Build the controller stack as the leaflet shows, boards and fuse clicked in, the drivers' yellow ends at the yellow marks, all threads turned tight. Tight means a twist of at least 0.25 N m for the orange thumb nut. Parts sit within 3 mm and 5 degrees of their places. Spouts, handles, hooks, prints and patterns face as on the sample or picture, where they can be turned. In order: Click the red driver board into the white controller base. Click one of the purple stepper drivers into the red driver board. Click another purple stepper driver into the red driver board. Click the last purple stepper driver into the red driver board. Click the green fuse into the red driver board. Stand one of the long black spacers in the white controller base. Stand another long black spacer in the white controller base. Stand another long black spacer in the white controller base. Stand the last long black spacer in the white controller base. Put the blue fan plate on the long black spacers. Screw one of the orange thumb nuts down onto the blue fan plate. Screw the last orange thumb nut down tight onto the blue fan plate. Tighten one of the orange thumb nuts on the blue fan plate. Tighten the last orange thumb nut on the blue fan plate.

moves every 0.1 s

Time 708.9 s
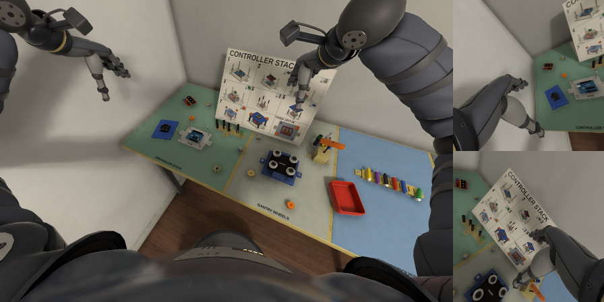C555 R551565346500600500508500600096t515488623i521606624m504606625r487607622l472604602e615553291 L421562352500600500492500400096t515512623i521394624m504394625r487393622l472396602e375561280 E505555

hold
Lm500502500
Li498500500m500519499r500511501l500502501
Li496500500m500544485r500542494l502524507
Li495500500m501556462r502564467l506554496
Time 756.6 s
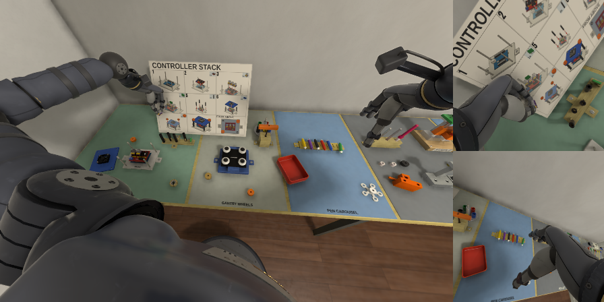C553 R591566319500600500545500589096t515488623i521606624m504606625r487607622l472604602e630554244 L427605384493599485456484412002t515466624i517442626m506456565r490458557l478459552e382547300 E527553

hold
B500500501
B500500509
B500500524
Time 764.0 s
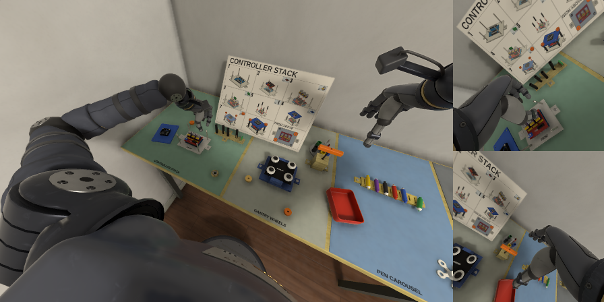C553 R591566319500600500545500589096t515488623i521606624m504606625r487607622l472604602e630554244 L481608362494600493441491420014t514474625i515433625m507457572r490459563l478460558e396571315 E527553

L534498500502528497500l501500501
L534500500503528497500l501500501
L533501500503528497500m500500501r500501501
L533502501502528497500
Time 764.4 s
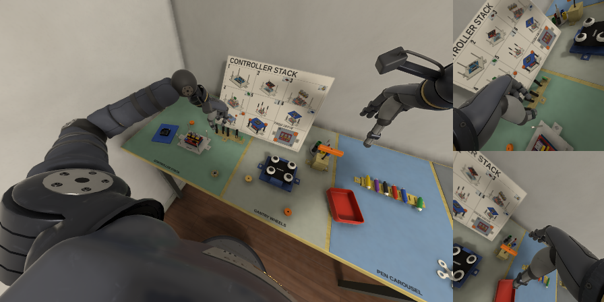C553 R591566319500600500545500589096t515488623i521606624m504606625r487607622l472604602e630554244 L495607362496600498413496451014t514474625i515433625m507457574r490459565l479461559e405578320 E527553

L533502501501528496500r500501501l500500501
L533503501501528496500
L532505501501528496500
L530507500501527496500
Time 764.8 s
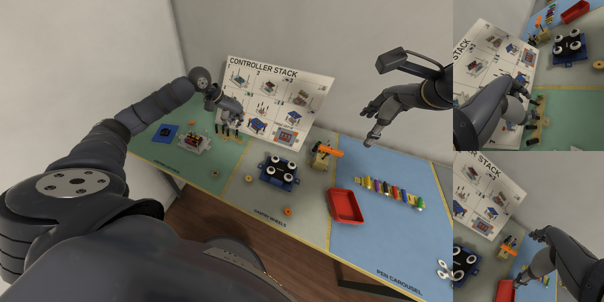C553 R591566319500600500545500589096t515488623i521606624m504606625r487607622l472604602e630554244 L509609363501600500401501490014t514474625i515433625m507457574r490460566l478461560e418583327 E527553

L527509501501524497500
L521512501500518498500
L514513500500513498500
L507513500500507499500
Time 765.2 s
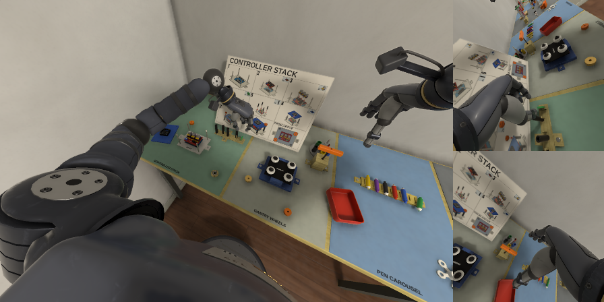C553 R591566319500600500545500589096t515488623i521606624m504606625r487607622l472604602e630554244 L519613363505600499402505518014t514474625i515433625m507457574r490460566l478461560e429586330 E527553

L502512500
L499507500
hold
L500500500
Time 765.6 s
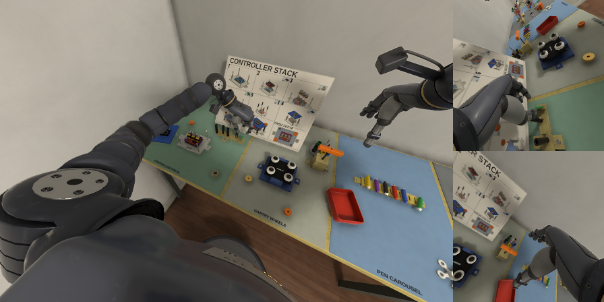C553 R591566319500600500545500589096t515488623i521606624m504606625r487607622l472604602e630554244 L519617363505600499402505520014t514474625i515433625m507457574r490460566l478461560e430588330 E527553

hold
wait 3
Lt500494500i500505500
hold
Lt500494500i500505500
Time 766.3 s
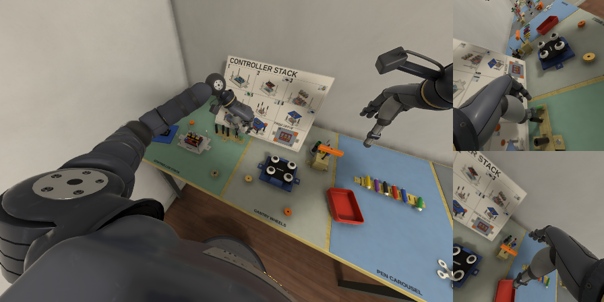C553 R591566319500600500545500589096t515488623i521606624m504606625r487607622l472604602e630554244 L519617363505600499402505520007t515469625i515437626m507457574r490460566l478461560e430588330 E527553

Lt501495499i501505499l501500499
Lt501486496i502514496m500500498r500499498l501500498
Lt500499500i500501500m499500500r500500501l501500500
L500501500t500503501r500500501l500500501
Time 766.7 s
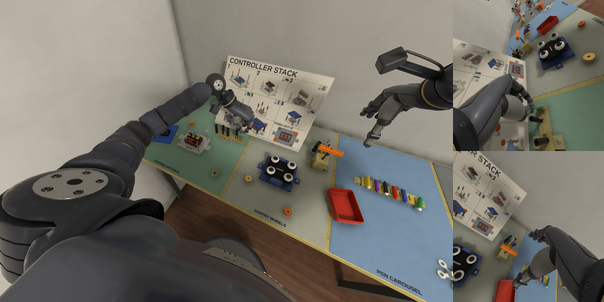C553 R591566319500600500545500589096t515488623i521606624m504606625r487607622l472604602e630554244 L519617363505600499402505520000t515462623i516445624m506457573r490460565l479461559e430588330 E527553

L500503500i499493502
L500507500
L500511500e498501499
L499514500
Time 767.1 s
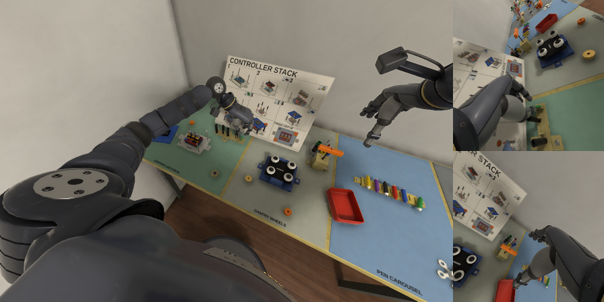C553 R591566319500600500545500589096t515488623i521606624m504606625r487607622l472604602e630554244 L519620363505600499402505520004t515467625i516440625m506457574r490460566l479461560e430588329 E527553

L499515500
L500514500
L500510499
L500505500
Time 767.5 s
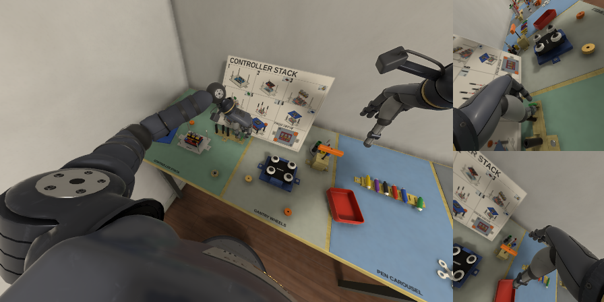C553 R591566319500600500545500589096t515488623i521606624m504606625r487607622l472604602e630554244 L519625363505600499402505520004t515467625i516440625m506457574r490460566l479461560e429590328 E527553

hold
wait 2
Lt500494500i500504500
hold
Lt500494500i500505500
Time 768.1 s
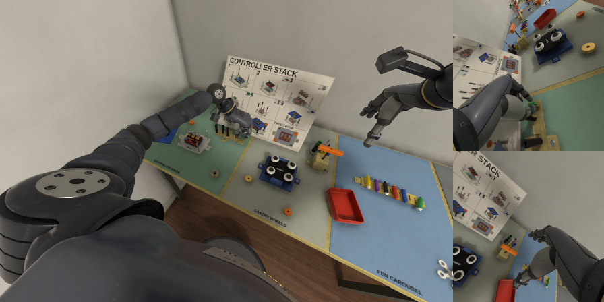C553 R591566319500600500545500589096t515488623i521606624m504606625r487607622l472604602e630554244 L519625363505600499402505520000t515463625i516442625m506457574r490460566l479461560e430590328 E527553

Lt500494500i501505500
Lt500498499i500502500
Lt501494498i501505498m500500499r500500499l500500499
Lt501492497i501507497m501500497r500500497l500500497
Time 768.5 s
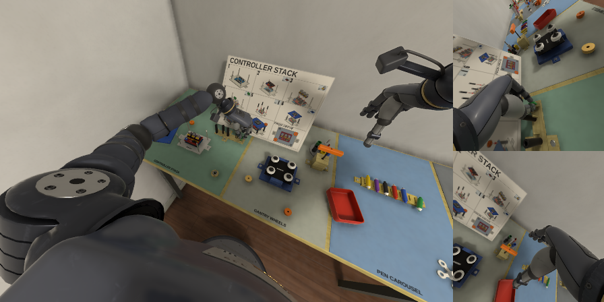C553 R591566319500600500545500589096t515488623i521606624m504606625r487607622l472604602e630554244 L519625363505600499402505520000t515461625i516444626m506457574r490460566l479461560e430590328 E527553

Ll501500497
L500497500t501491498i501508498m500500497r500500497
L500492500m500500497r500500497l501499498
L499484500500499500500m500500497l500500498
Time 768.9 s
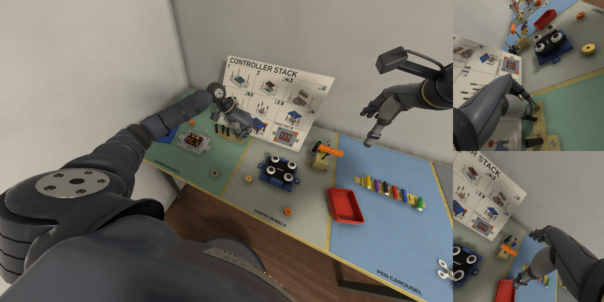C553 R591566319500600500545500589096t515488623i521606624m504606625r487607622l472604602e630554244 L519624363505600499402505520000t515460625i516445626m506457570r490460563l479460557e430590328 E527553

L499477500500498500500
L494474499500493500500t500493498i501507498m500500497r500500497l500500498
L488475498500486500500m500500497l500499498
L478478497500480500500l501499498
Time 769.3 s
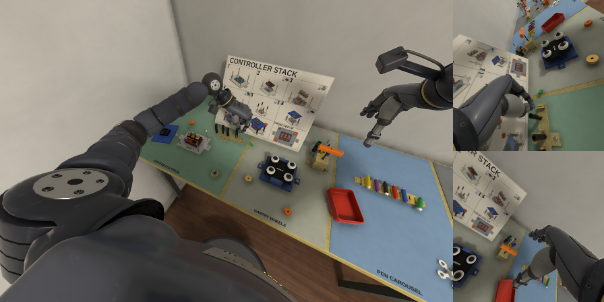C553 R591566319500600500545500589096t515488623i521606624m504606625r487607622l472604602e630554244 L517614363505600500401505509000t515458624i516447626m506457567r490460560l479460554e425586329 E527553

L467482495500475500500m500499498r500499498l500499498
L459488494500472500500t501492497i501507497
L457495493500470500500r500499499
L456499494500470500500t501495499i501504499m500500501r500499500
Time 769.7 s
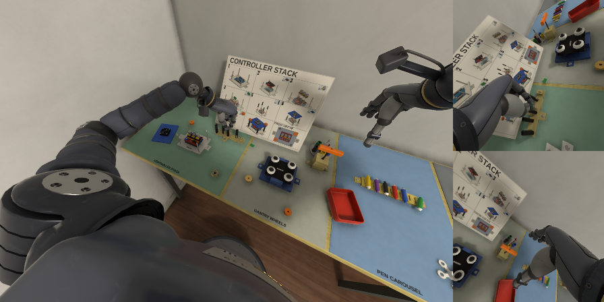C553 R591566319500600500545500589096t515488623i521606624m504606625r487607622l472604602e630554244 L501609361505600502405505470000t515458624i516447625m506456565r490459558l478459552e406580320 E527553

L456501494500471500500t501496499m500500502r500499501l501500501
L456502494500471500500t500496499i501504499r500500502l501501502
L456502494499470500500t500496498m500500502
L458504494499471500500
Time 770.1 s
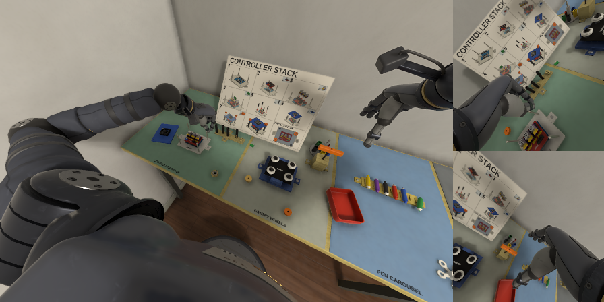C553 R591566319500600500545500589096t515488623i521606624m504606625r487607622l472604602e630554244 L482609358504600504426505432000t515458625i517447626m506456567r490459559l479460554e389565308 E527553

L462507494500473500500r500500501l500500501
L469510495500478500500
L477513497499484500500
L485514499499490500500
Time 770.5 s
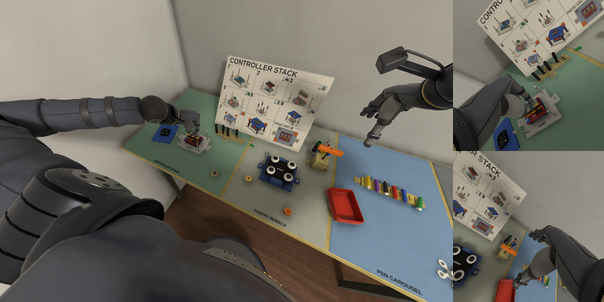C553 R591566319500600500545500589096t515488623i521606624m504606625r487607622l472604602e630554244 L468613356502600505452505413000t515458624i517447626m506456568r490459560l479460555e382550301 E527553

L493514499500495500500t500496499
L498511499
hold
Lt500496498
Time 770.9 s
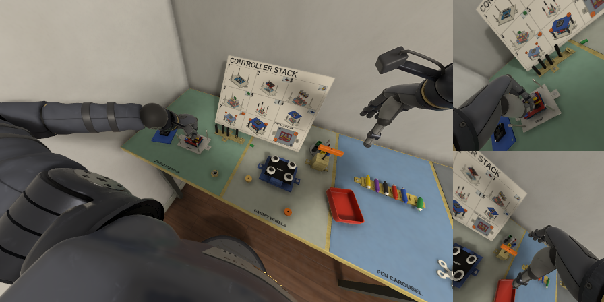C553 R591566319500600500545500589096t515488623i521606624m504606625r487607622l472604602e630554244 L467617356502600505456505411000t515458624i517447626m506456568r490459560l479460555e382550301 E527553

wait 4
Li500503499
hold
hold
L500496500i501503499
L500493500t500497499
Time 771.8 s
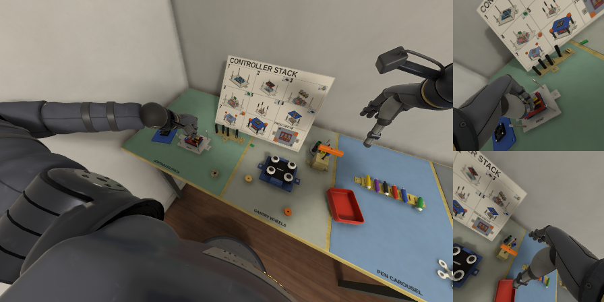C553 R591566319500600500545500589096t515488623i521606624m504606625r487607622l472604602e630554244 L467616356502600505456505411000t515458624i517447626m506456568r490459560l479460555e382549301 E527553

L500491500
L500491500
L500494500
hold
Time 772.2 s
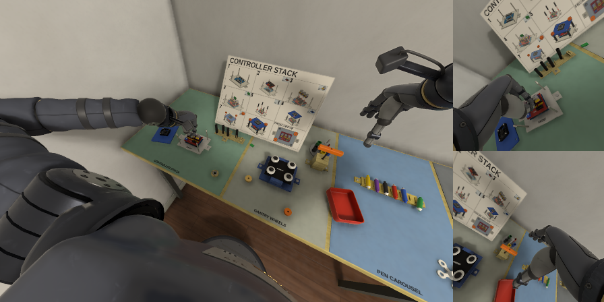C553 R591566319500600500545500589096t515488623i521606624m504606625r487607622l472604602e630554244 L466614356502600505455505411000t515459624i517447626m506456568r490459560l479460555e382548301 E527553

hold
Li500502499
Lt500503501i499494502m500500501
Lt500519503i498476503m500501502r500500501
Lt499534503i498461501m500501504r500500502l500500502
Lt500547499i499460497m500500505r500502503l501501503
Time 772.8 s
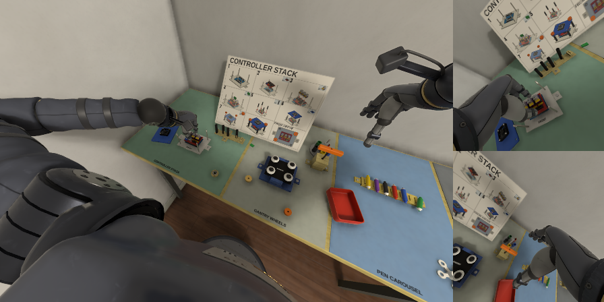C553 R591566319500600500545500589096t515488623i521606624m504606625r487607622l472604602e630554244 L466614356502600505456505411027t514481627i515421629m506457570r490459562l478460556e382548301 E527553

Lt501537497m500500502r500502503l501502503
Lt501523496m500500502r500501503l500501503
Lt500510497i500487496m500500502l500500502
hold
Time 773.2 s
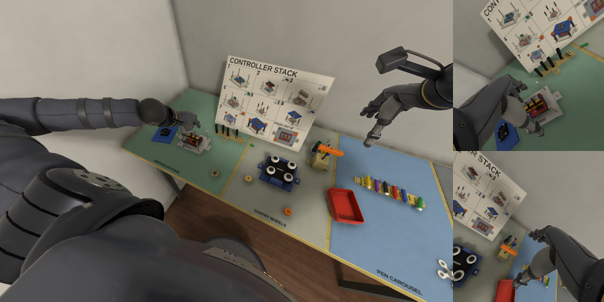C553 R591566319500600500545500589096t515488623i521606624m504606625r487607622l472604602e630554244 L466614356502600505456505411068t515511623i515401626m506457574r490460565l479461559e382548301 E527553

Lr500499501
Lt500498501i500498500
L500496500t500486501i500508500
L500491499t500483500i500512501
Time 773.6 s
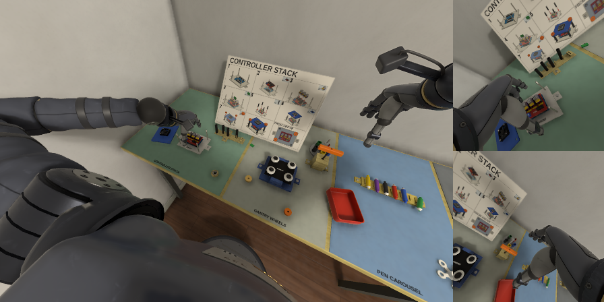C553 R591566319500600500545500589096t515488623i521606624m504606625r487607622l472604602e630554244 L466613356502600505456505411060t515505624i515403626m506456574r490460566l479461559e382547300 E527553

L503486499500499500500t500486498i500512496
L508483500499497499500t500490493i500511489
L517485501498493497500t501489485i501512482
L526490501497487495500t501490485i501510486
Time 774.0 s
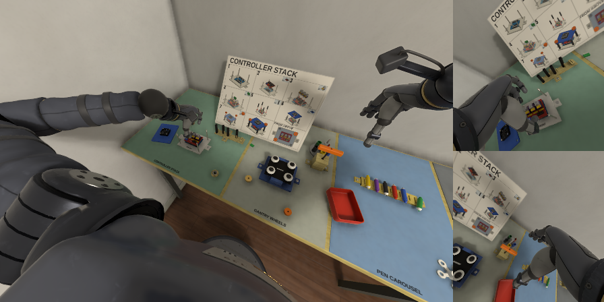C553 R591566319500600500545500589096t515488623i521606624m504606625r487607622l472604602e630554244 L471606356505600503463505407034t516488614i516421612m506456574r490460566l479461559e383552302 E527553

L537497501497481493500t501489489i501510492e532569530
L545502501497477491500t500493497i499500500e547573534
L550505500498474489500t500493498i501505498m500500498r500500499l500500499
L551507499498473489500t501497499i501504500m499500500r499500500l500500501
